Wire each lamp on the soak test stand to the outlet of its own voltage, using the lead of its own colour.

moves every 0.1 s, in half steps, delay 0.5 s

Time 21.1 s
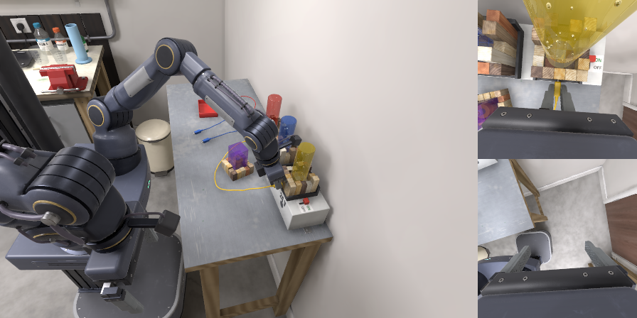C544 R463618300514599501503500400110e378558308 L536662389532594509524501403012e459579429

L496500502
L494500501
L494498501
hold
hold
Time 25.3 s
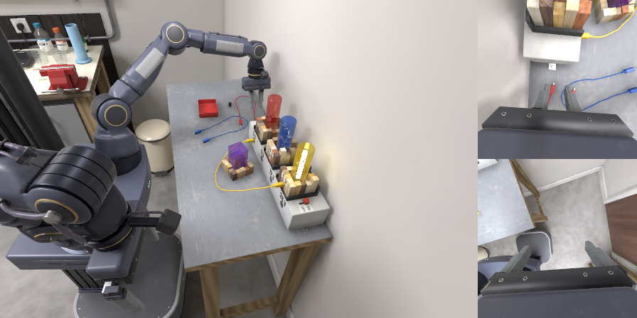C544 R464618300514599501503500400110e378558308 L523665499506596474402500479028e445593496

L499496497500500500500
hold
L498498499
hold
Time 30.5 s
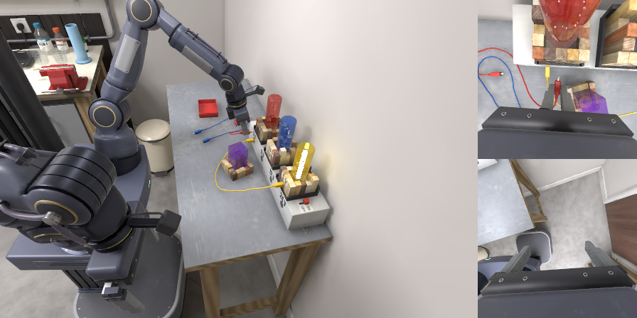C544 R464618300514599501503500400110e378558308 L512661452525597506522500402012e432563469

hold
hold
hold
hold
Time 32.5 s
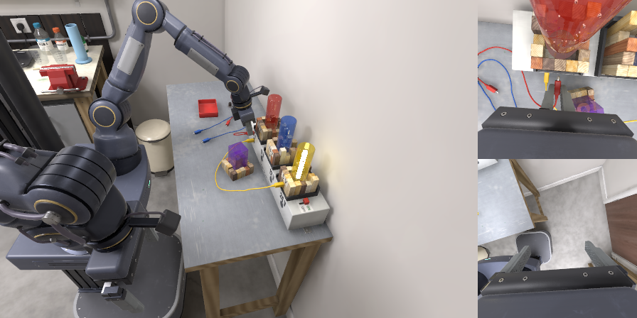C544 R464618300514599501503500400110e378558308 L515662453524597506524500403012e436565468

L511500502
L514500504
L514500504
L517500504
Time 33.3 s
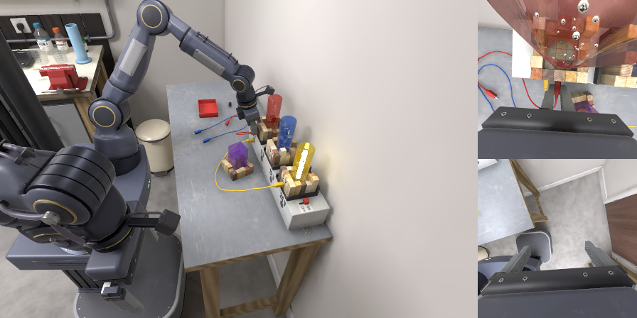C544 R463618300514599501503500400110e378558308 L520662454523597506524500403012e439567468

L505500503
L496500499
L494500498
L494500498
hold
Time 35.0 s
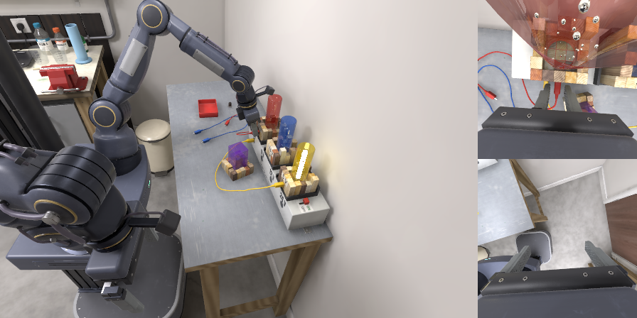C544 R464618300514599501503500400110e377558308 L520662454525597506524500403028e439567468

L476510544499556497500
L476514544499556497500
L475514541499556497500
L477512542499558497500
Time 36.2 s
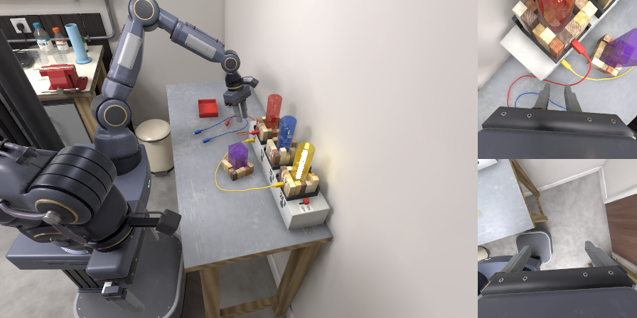C544 R464618300514599501503500400110e378558308 L508662475522596481434500425028e425570487

L470514545498558499500
L471514543498556499500
L470516545500556500500
L474516540500554500500
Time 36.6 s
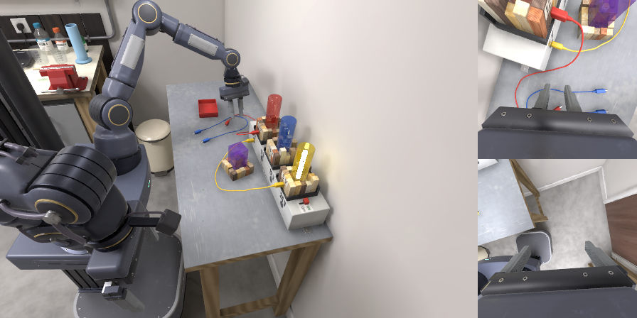C544 R464618300514599501503500400110e378558308 L502666484513595472409500458028e424575495

L477520535498550499500
L482524527498540499500e510534518
L488528514500528500500e509530515
L493522503500514500500
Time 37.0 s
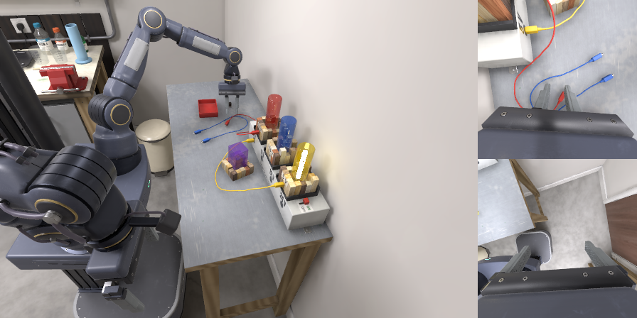C544 R464618300514599501503500400110e378558308 L497669493502594467400500495028e425583501

L497510501
hold
hold
hold
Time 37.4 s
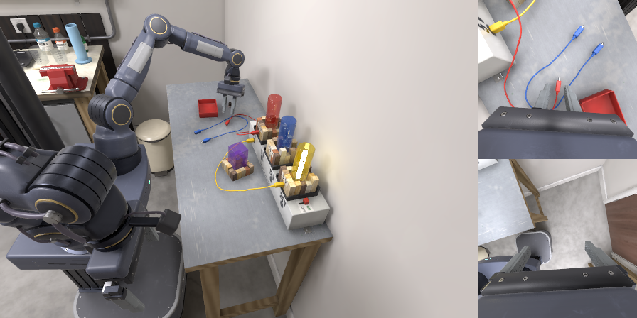C544 R464618300514599501503500400110e378558308 L492674502489594468406501533028e427590505

L497514498
L497530498502502501500
L497538498
L498534496
L497528498
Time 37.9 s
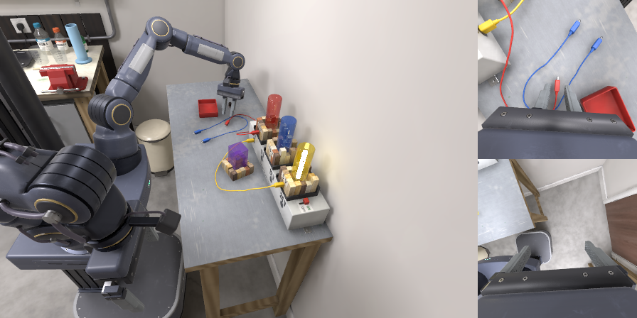C544 R464618300514599501503500400110e378558308 L492676502488594468407501537028e427592507

L497520501
L497512501
L497506501
L498502499
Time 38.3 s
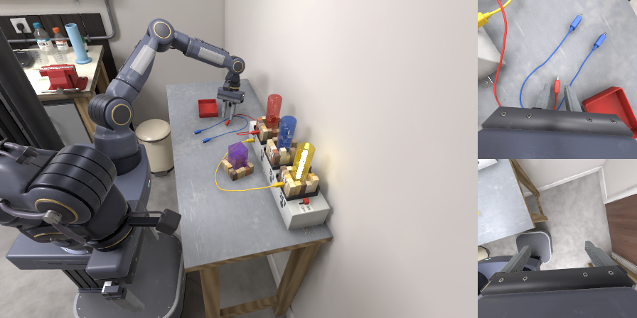C544 R464618300514599501503500400110e378558308 L492681502487594469407500538028e429594507

hold
hold
hold
L500498500500500500472
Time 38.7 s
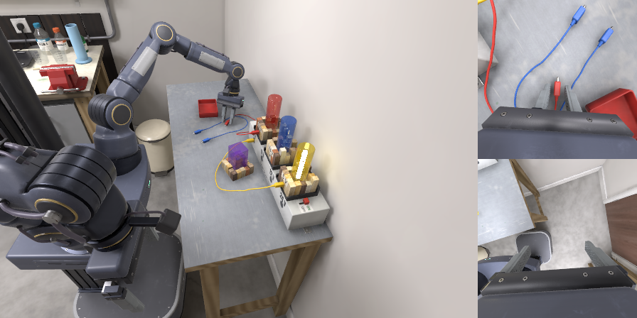C544 R464618300514599501503500400110e378558308 L492687502487594469407500538028e430597508

hold
L498498499
hold
hold
hold
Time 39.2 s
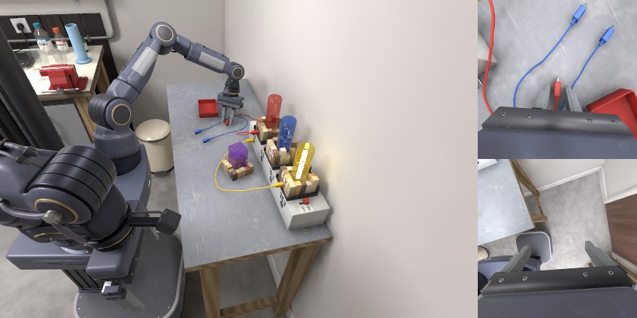C544 R464618300514599501503500400110e378558308 L492687502487594469407500538028e430597508

hold
hold
L498486496500498500500
L497466491
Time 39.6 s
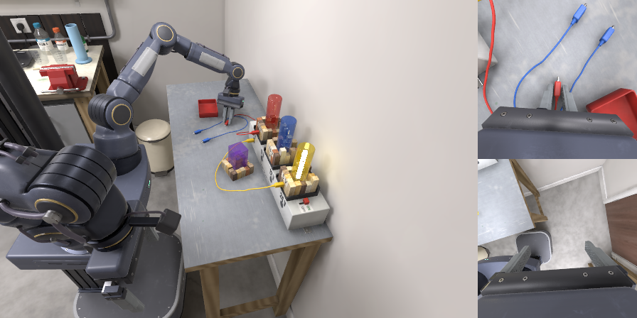C544 R464618300514599501503500400110e378558308 L492687502487594469407500538012e430597508

L497448472498486499500
L496438440498466499500
L496436418500454500500
L497438410500452500500
L497444407498450499500
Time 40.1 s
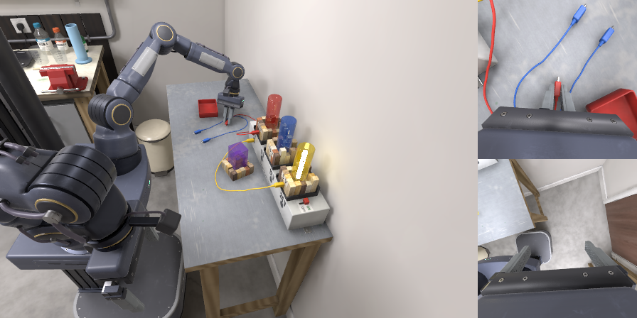C544 R464618300514599501503500400110e378558308 L492687502487594469407500538012e430597508

L497446407498450499500
L497448407499450502500
L500450405499448502500
L502454406498450499500
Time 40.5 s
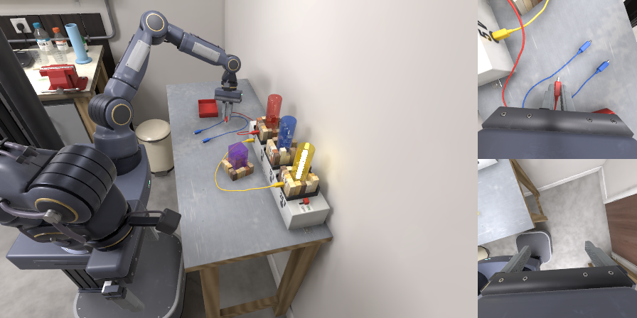C544 R464618300514599500503500400110e378558308 L491674490495594467401500516012e424584503

L504454402498450499500
L507456402500448500500
L509458403499448502500
L511464402497448501500
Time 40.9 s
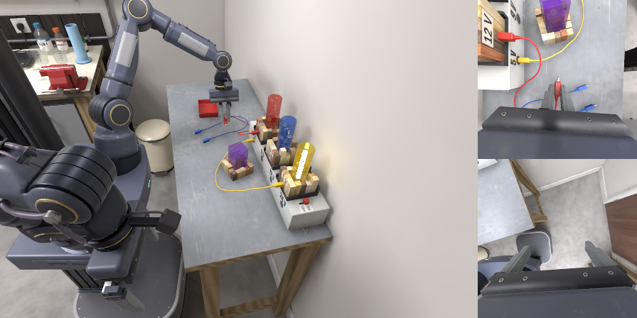C544 R464618300514599500503500400110e378558308 L491662469508594467403500478012e417570492

L514472402498448499500
L520488403500450500500
L530508407499450502500
L538532417497448501500
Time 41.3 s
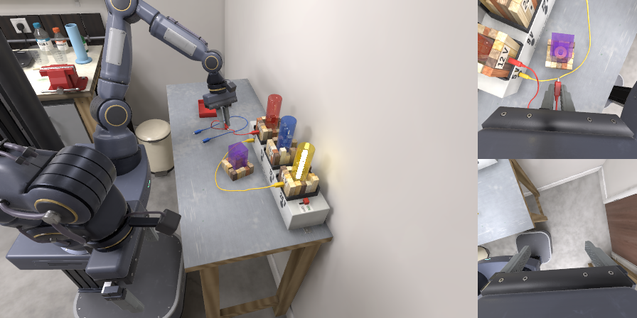C544 R464618300514599500503500400110e378558308 L492654451519594472415501447012e412562481

L545554431498446499500e593520446
L547572447498448499500
L550584461498448499500
L552584472498448499500
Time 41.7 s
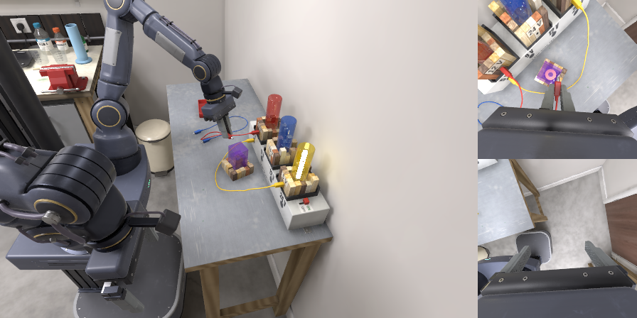C544 R463618300514599501503500400110e378558308 L496647427529594482446501416012e417559474

L556584477500448500500
L556566487500456500500
L556540498499472497500
L546520506498486499500
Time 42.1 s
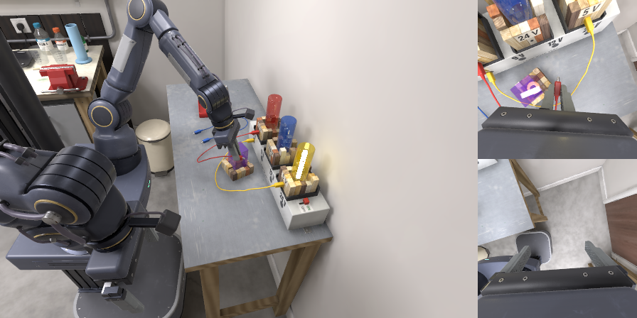C544 R464618300514599501503500400110e378558308 L504656412533594493477500403012e437563462

L529506507
L514500507
hold
hold
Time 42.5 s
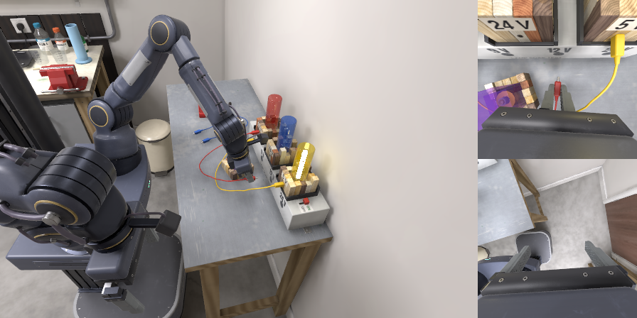C544 R464618300514599501503500400110e378558308 L517676405533594507517501402012e453572445

hold
hold
hold
hold
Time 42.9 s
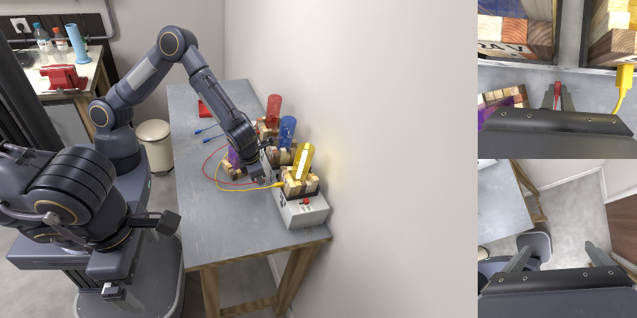C544 R464618300514599501503500400110e377558308 L525679406533594508523500403012e458577443

L498498503
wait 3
L503500502501498498500
L508500503
L511498502
L509498504
L507500504
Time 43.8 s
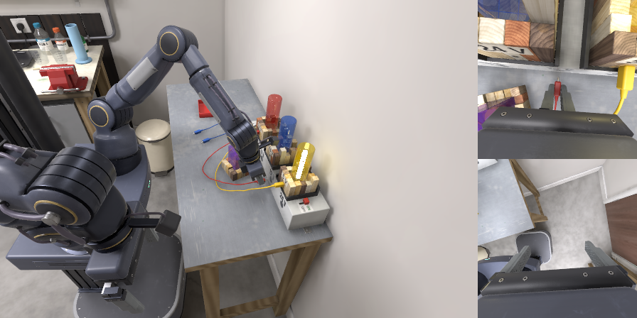C544 R464618300514599501503500400110e378558308 L525679407533594508523500403012e458577444

L507498504
L509498504
L511500502
L512500503
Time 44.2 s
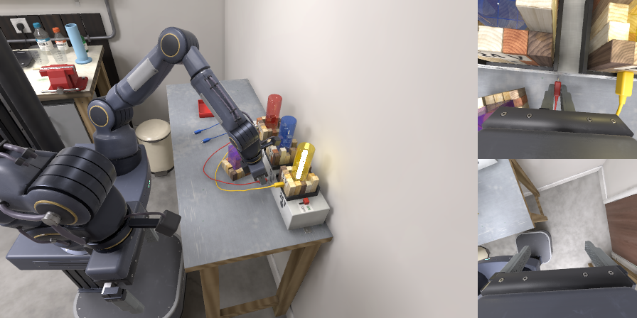C544 R464618300514599501503500400110e378558308 L527679407534594509524500403012e458577443

L516500505
L518500505
L518500505e509510508
L514500504
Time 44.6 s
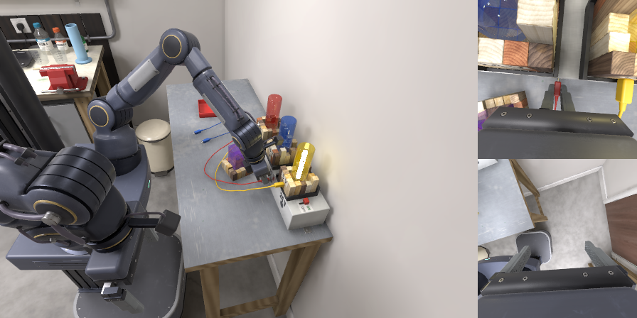C544 R464618300514599501503500400110e377558308 L529679407533594509524501403012e459578443

hold
hold
L504500501
L496500499
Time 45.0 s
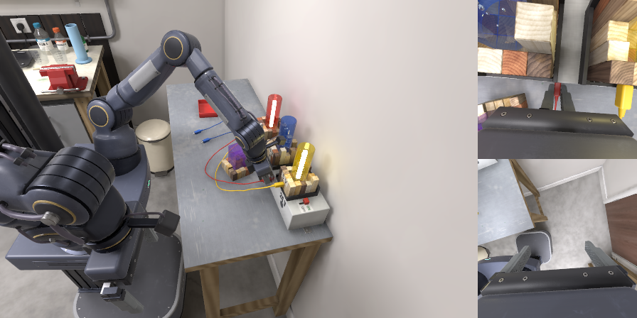C544 R463618300514599501503500400110e378558308 L530679408532594509524501403012e460580443

L494500498
hold
hold
L496498499499500502516
hold
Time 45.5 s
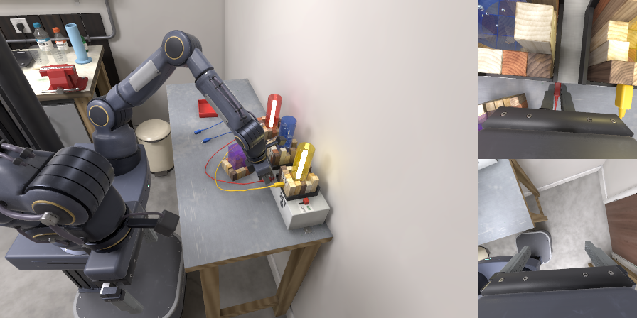C544 R463618300514599501503500400110e378558308 L530679408533594509524501403012e461580444

hold
hold
L496496502
L492478504
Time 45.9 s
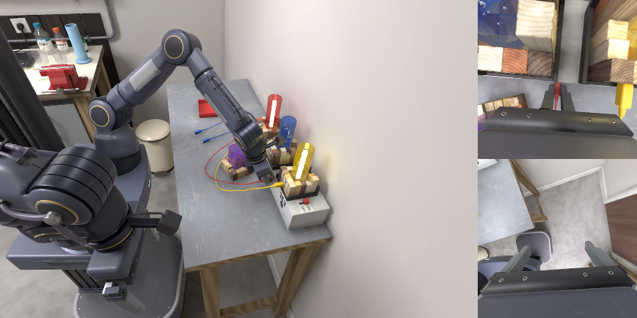C544 R464618300514599501503500400110e378558308 L530679408534594509525500403012e460579444

L487456506501504498500
L475446512501524498500
L464442519500544500500
L459444523500552500500
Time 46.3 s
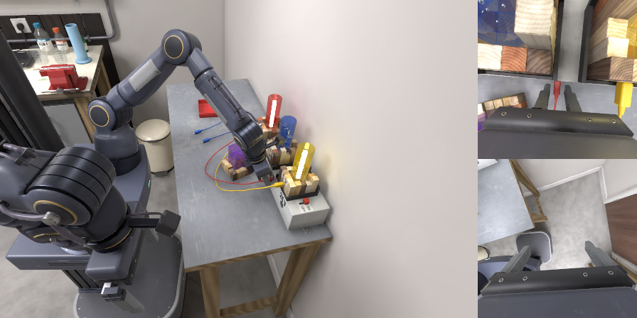C544 R464618300514599501503500400110e377558308 L530679407533594509525500403028e460579444

L456448524500554500500
L455452525500554500500
L454454527500556500500
L451456530500556500500
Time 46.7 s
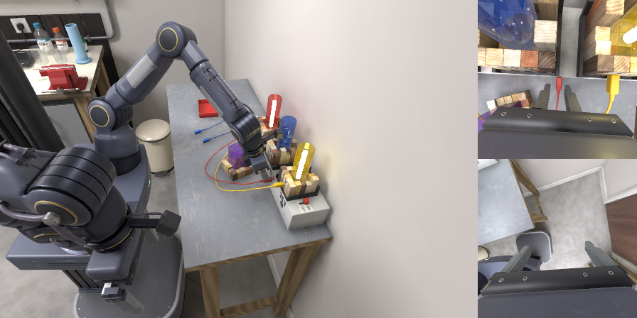C544 R464618300514599501503500400110e377558308 L528672408534594508521501402028e455574448

L449460534500556500500
L448468535502554501500
L446474539502554501500
L444482542500556500500e449504548
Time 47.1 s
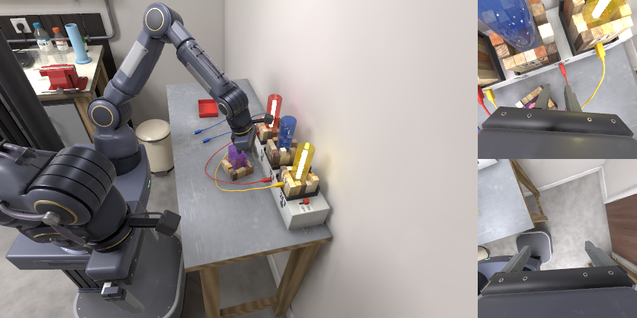C544 R464618300514599501503500400110e378558308 L518659414534594492477501403028e444568463

L444488545500556500500e454506541
L445496548502556501500
L444502549502556501500
L445510550500554500500
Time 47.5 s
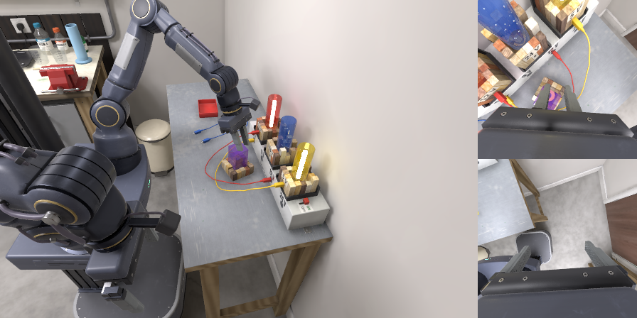C544 R464618300514599501503500400110e378558308 L508651420530594480443501418028e431566476

L449516553500556500500
L453522553500556500500
L458526554502554501500
L459530555502556501500
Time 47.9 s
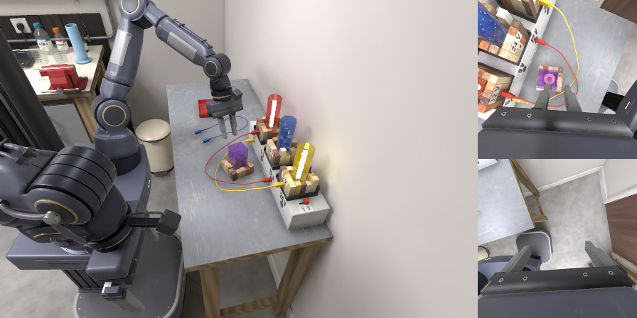C544 R464618300514599501503500400110e378558308 L495648431517594470412501453028e420566484

L464534555500556500500
L468540556500556500500
L474542555502556501500e514540538
L475546556503556499500e516544537
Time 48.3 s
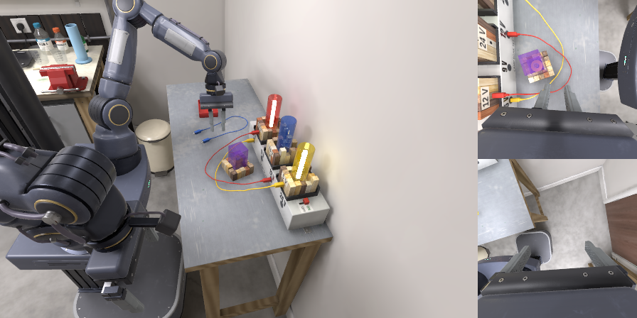C544 R464618300514599501503500400110e378558308 L484651442503594465400501492028e414568490

L477546550501552498500
L480544545500550500500
L482542538502544501500
L488538526503530499500
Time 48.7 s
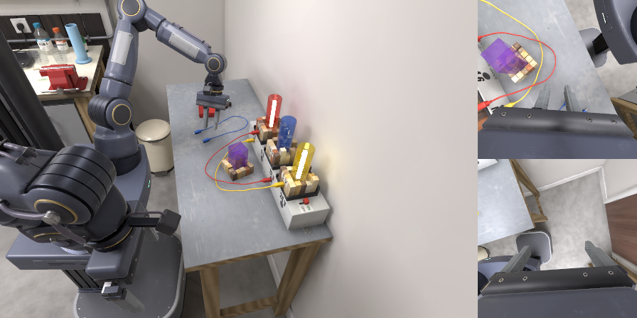C544 R464618300514599501503500400110e378558308 L477659454489594467406501534028e415573496

L492532512501520498500
L497518505
L497506501500502500500
hold
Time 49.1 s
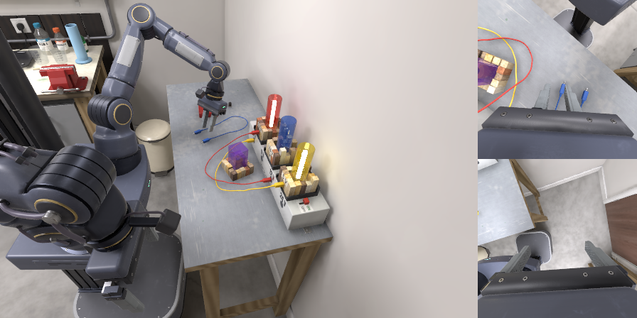C544 R464618300514599501503500400110e378558308 L472669466476594475427500569028e418582503

L498498499
hold
hold
hold
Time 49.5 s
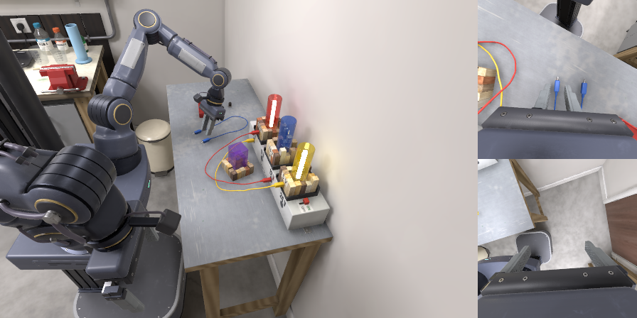C544 R464618300514599501503500400110e378558308 L471676470473594479440500580028e420586506

L498498499
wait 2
L498514499
L498530499500502500500
L498538499500504500500
L498536499
L498528499
L499520502
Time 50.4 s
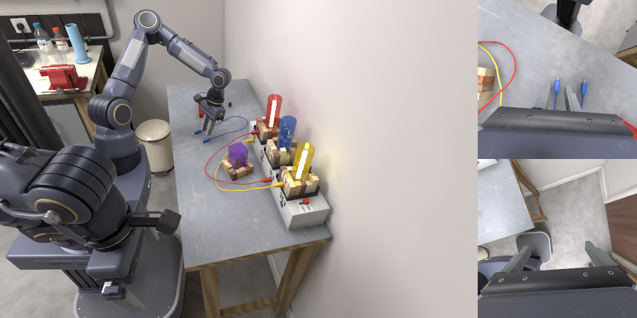C544 R464618300514599501503500400110e378558308 L471676470473594479440500580028e420586506

L497512501
L498506499
L498502499
hold
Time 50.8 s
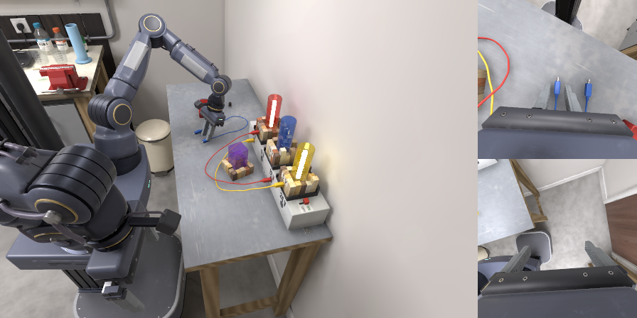C544 R464618300514599501503500400110e378558308 L471684469472594480441500581028e423591508

hold
L498498499500500500472
hold
hold
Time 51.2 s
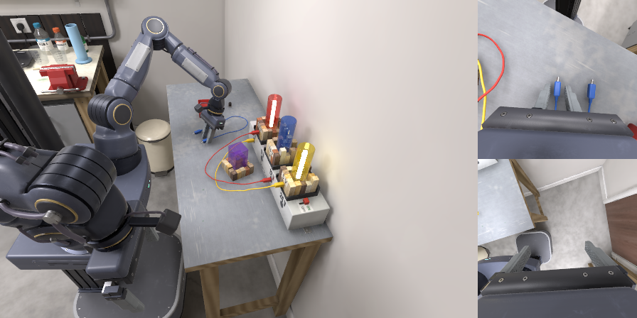C544 R464618300514599501503500400110e378558308 L471687469472594480441500581028e424593508

hold
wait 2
L497486501
L496466499
L483442489498490499500
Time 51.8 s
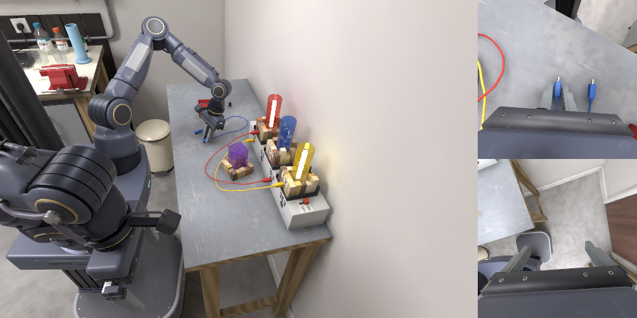C544 R464618300514599501503500400110e378558308 L471687469472594480441500581012e425593508

L463424473498472499500e439436477
L457426448498458499500
L469446420497452498500
L482462400497450498500
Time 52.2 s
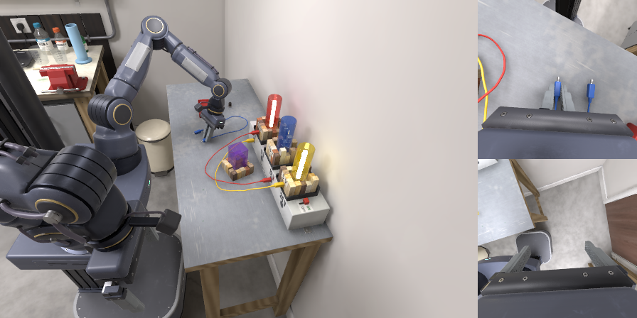C544 R464618300514599501503500400110e378558308 L471686469472594480441500581012e424592508

L492472392497448498500
L497480391497450498500
L501484388498448496500
L503484390498448496500
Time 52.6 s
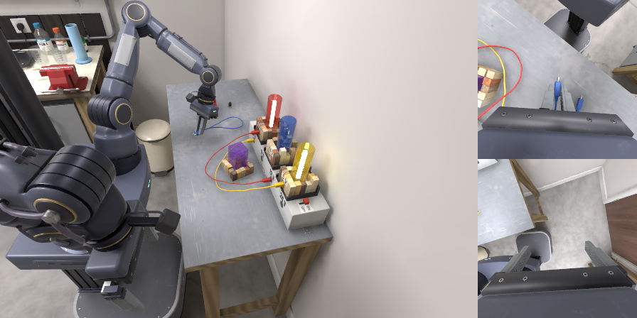C544 R463618300514599501503500400110e378558308 L465672464478594475427501568012e413579503

L504484392498450496500
L505486393499452497500
L505486398499452497500
L504488402498454496500
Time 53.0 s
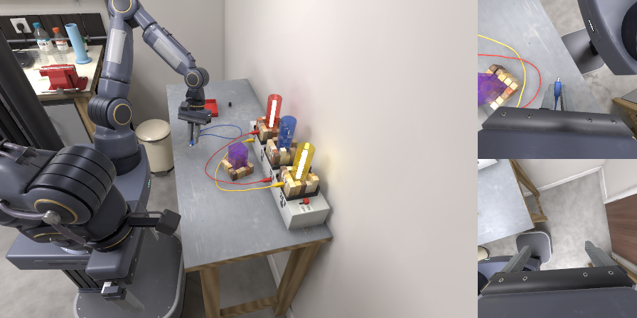C544 R464618300514599500503500400110e378558308 L462665438493594467405504531012e410569492

L501488403498454496500
L502486406499456497500
L505486405501454498500
L506488403501452498500e553496415
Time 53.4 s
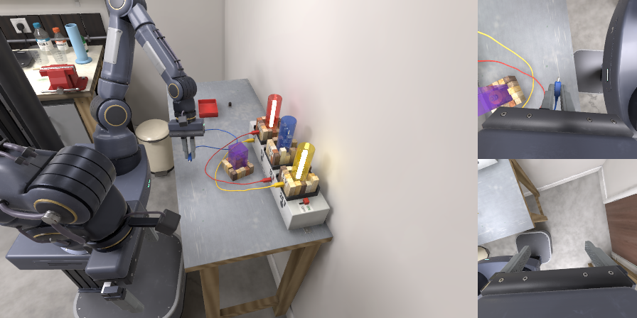C544 R464618300514599500503500400110e378558308 L463662415508594467400506494012e414563482

L517492401499450497500
L535498403499448497500
L558510423501448498500
L578520446502448497500
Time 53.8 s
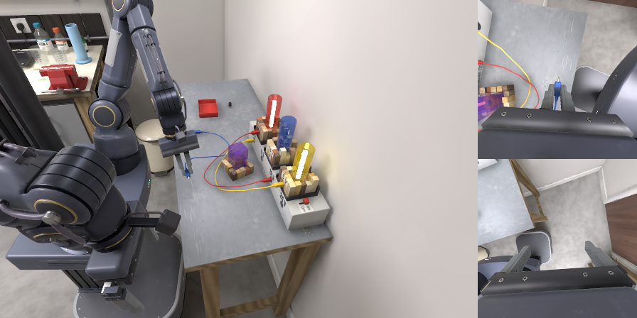C544 R464618300514599500503500400110e378558308 L464660394521594472408509461012e423559469

L592528477502450497500
L600532501501448498500
L602536519501448498500
L600536530502448497500
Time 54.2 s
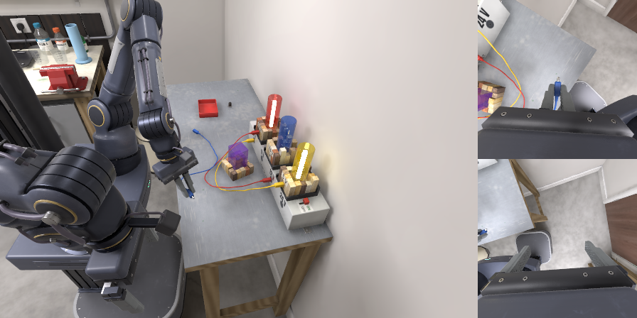C544 R464618300514599501503500400110e378558308 L470659372531594483430511430012e435559448

L596536532502450497500e547546469
L597536535503450499500
L598534536503448499500
L593530533503450499500
